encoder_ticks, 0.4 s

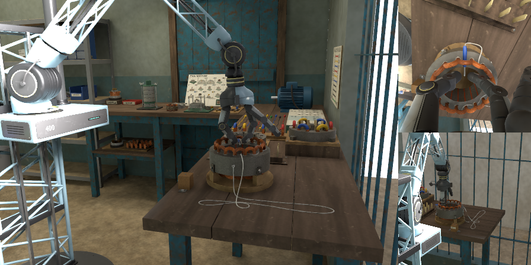R joints -21 37 -1 98 2 41 -2, 727 258 138, 7 2 -100, 93 36 7, 12, tips 0 -19 176, 30 125 157, 0 17 178, -30 124 157. Torso joints 497. Base. Camera 1075 -780 406, -42 88 -22, 90 43 -3
1812,2467,2036,3165,2069,2512,2022,12,0,-19,176,30,125,157,0,17,178,-30,124,157,497,0,0,2048

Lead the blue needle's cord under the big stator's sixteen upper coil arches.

1815,2476,2042,3170,2060,2493,2001,1,0,-13,176,30,125,157,0,10,178,-30,125,157,497,0,0,2048
